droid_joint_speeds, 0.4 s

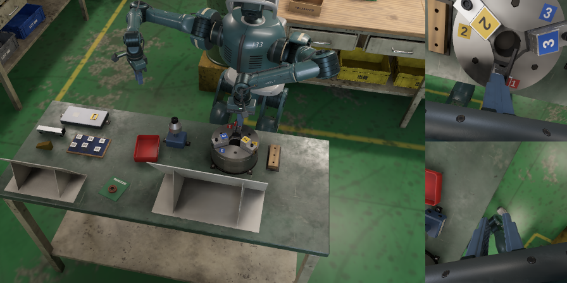R joints 127 85 -114 118 -82 99 67, 350 -391 206, 1 0 -100, -56 -83 -1, 22. L joints 127 29 -124 120 115 -64 93, 358 102 168, -2 0 -100, 29 -96 -1, 0. Torso joints 385. Base. Camera 1416 486 1326, -59 -29 -75, -44 90 1

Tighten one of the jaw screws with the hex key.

[0.00, 0.00, 0.00, 0.00, 0.00, 0.00, 0.00, 0.80, 0.01, 0.02, 0.00, 0.02, 0.00, -0.01, 0.00, 1.00, 0.000, 0.000, 0.000, 0.000]
